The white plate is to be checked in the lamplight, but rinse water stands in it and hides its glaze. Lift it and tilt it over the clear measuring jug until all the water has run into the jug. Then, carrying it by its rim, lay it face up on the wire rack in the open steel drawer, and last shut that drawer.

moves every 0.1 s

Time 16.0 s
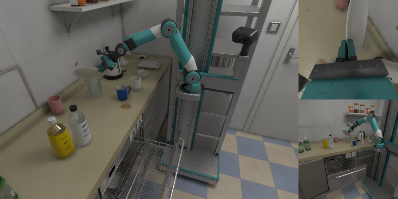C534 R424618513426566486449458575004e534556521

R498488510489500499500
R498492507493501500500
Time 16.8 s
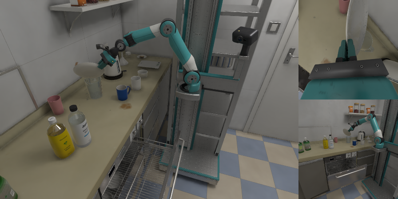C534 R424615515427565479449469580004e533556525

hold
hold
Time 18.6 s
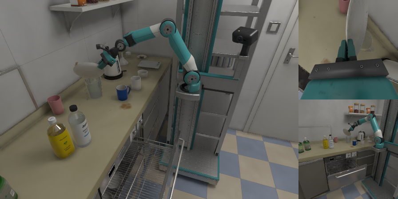C534 R424615515427565479449468580004e533556525

hold
hold
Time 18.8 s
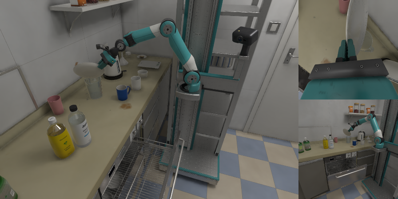C534 R424615515427565479449468580004e533556525

hold
hold
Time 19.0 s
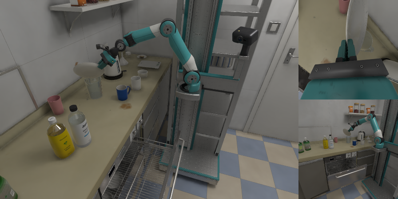C534 R424615515427565479449468580004e533556525

hold
hold
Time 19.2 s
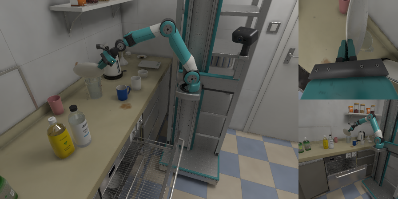C534 R424615515427565479449468580004e533556525

hold
hold
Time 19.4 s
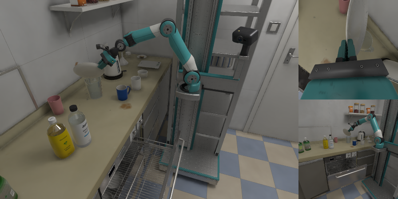C534 R424615515427565479449468580004e533556525

hold
hold
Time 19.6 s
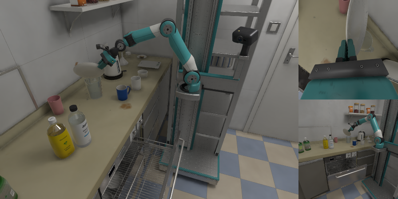C534 R424615515427565479449468580004e533556525

hold
hold
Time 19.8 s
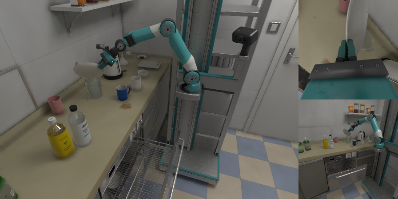C534 R424615515427565479449468580004e533556525

hold
hold
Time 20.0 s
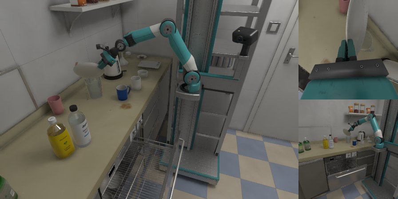C534 R424615515427565479449468580004e533556525

R501499498501500502500
R501500495504500502500
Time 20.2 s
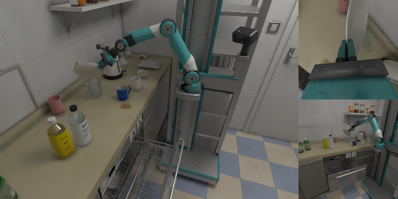C534 R424615515427565479449468580004e533556524

R502500491507500502500
R504501486510499503500
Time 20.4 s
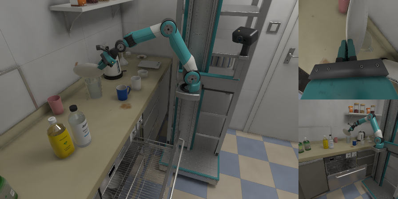C534 R424615514427566482449464578004e534555523

R507503480512498505500
R511505473514496506500
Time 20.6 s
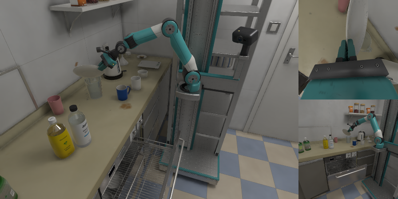C534 R425616510425565487449456574004e535555520

R517507468515493506500
R523509463514490507500
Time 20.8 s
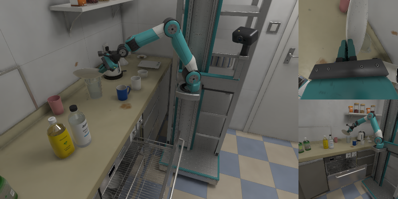C534 R428618503423563491448447567004e537554516

R529511460512487508500
R533512458510484508500
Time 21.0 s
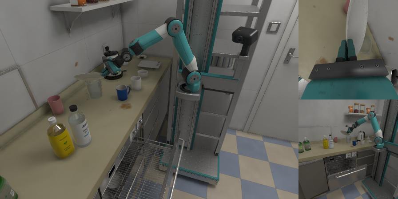C534 R434620495421560489446438557004e541552513

R537513456508481508500
R539514455507479508500
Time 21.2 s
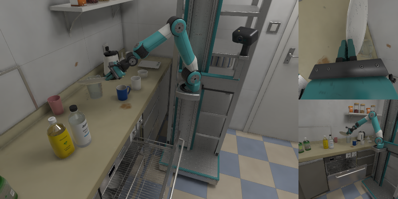C534 R441623486419556482442432545004e544551512

R541515454506479509500
R542515453506479509500
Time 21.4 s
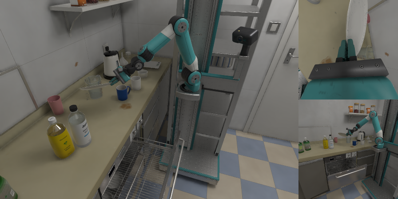C534 R450626477420552472441427533004e547550510

R542516453506479508500
R541516453506479508500
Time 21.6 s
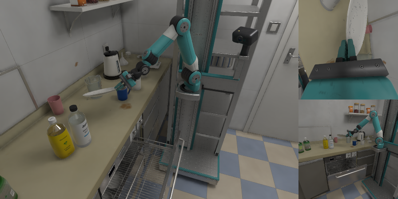C534 R459629467422550462441422520004e548550508

R538518454506480508500
R536521455506481508500
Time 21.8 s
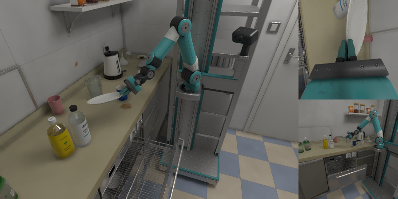C534 R467633457425547453443418508004e548550506

R535525453506482508500
R533528451505482508500
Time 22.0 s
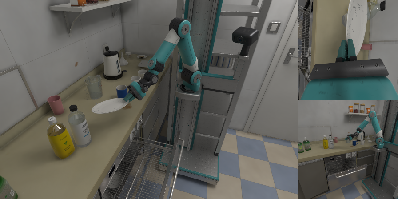C534 R474638448429546446447415497004e546552501

R532533449506481508500
R530534451505482507500
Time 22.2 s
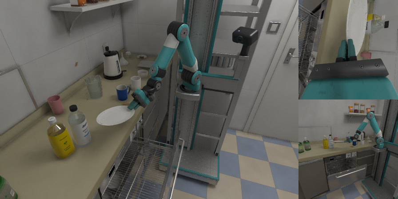C534 R480645437435545439453413486004e543555494

R531535450505482507500
R529534453505483507500
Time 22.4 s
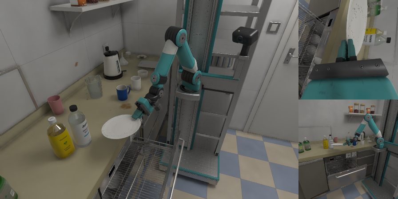C534 R487653427441544432460411477004e540560486

R527536457505484507500
R526540460504484506500
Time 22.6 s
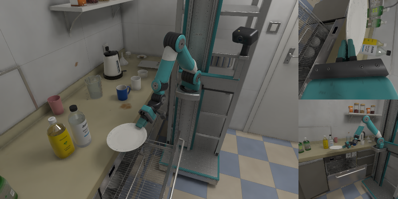C534 R493660418448545428467411469004e537566478

R522544470503487505500
R517546482503491504500
